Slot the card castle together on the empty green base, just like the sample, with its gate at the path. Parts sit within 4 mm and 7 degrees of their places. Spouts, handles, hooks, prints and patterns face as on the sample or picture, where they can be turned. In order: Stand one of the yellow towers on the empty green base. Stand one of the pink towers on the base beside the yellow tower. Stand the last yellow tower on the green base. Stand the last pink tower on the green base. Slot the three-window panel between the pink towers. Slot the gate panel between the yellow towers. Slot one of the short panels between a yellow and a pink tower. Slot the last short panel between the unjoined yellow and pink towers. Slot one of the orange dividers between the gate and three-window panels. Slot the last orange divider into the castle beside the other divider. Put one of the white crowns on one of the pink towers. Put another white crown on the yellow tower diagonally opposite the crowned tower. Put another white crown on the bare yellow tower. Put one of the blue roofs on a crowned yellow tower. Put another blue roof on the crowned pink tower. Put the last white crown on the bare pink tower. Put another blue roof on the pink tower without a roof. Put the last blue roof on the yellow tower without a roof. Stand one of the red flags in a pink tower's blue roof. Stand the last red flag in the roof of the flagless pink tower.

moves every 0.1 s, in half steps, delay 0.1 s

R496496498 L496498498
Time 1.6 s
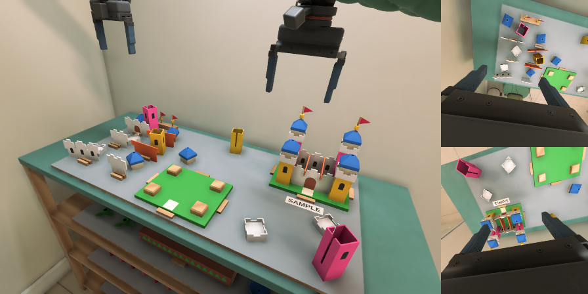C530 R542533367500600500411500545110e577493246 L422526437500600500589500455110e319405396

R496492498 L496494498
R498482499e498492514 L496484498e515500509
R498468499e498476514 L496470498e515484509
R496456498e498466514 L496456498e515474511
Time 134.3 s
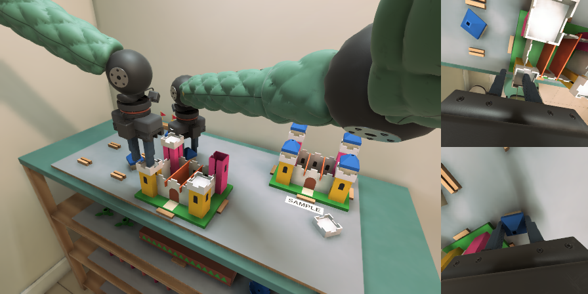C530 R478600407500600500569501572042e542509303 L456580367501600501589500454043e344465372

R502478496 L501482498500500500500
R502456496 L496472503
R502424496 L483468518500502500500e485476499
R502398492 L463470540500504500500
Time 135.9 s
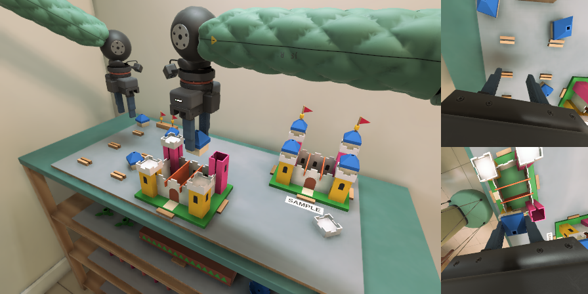C530 R490561359500600501550499587042e590498279 L422577434500600500581500442052e335456370

R507538466 L499522615502506501500e602548532
R503526488500498500500 L504524604502506501500e607554526
R500514496 L509528575503504499500e601556521
L507532545502502501500
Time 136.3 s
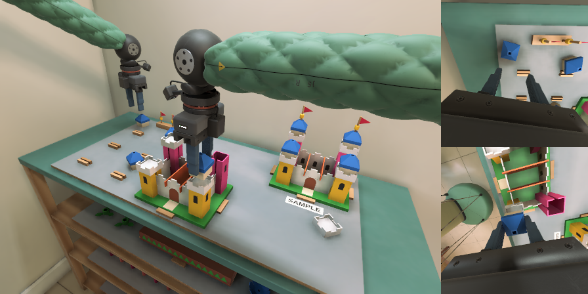C530 R493569349500600500545500589042e593501273 L421583464500600500578500437052e353464376

R500498496 L504526520502502501500
R500498496 L504520502
L501510498
L502502496
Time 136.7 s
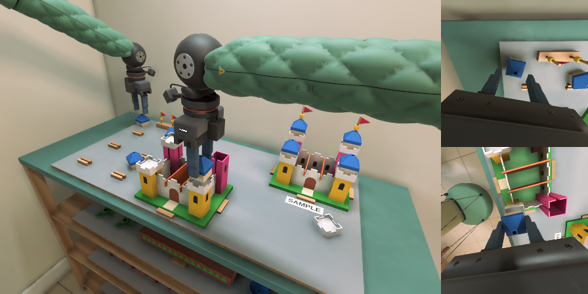C530 R493570348500600500545500589042e593502273 L422589471500600500577500436052e362470377

hold
L502498496
hold
hold
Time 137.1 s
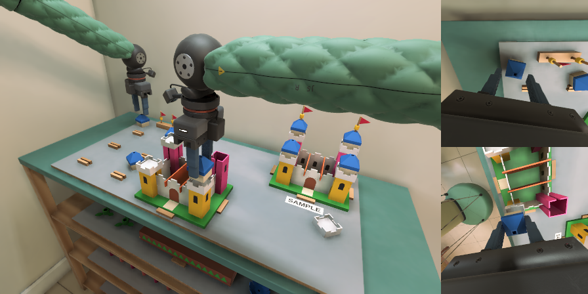C530 R493570348500600500545500589042e593502273 L422590471500600500577500436052e362471377

hold
hold
L500494496
L500492496
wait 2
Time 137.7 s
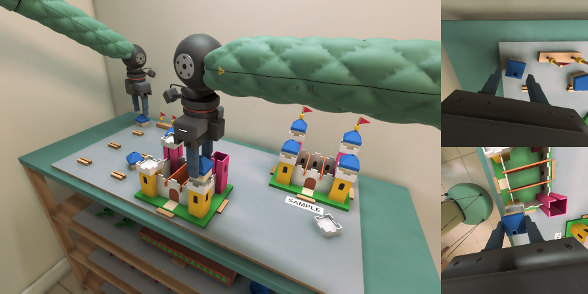C530 R493570348500600500545500589042e593502273 L422590471500600500577500436052e362471377

hold
R500502500499500502500 L503504495
R501508503499498502500 L503516495
R501514503 L503530495
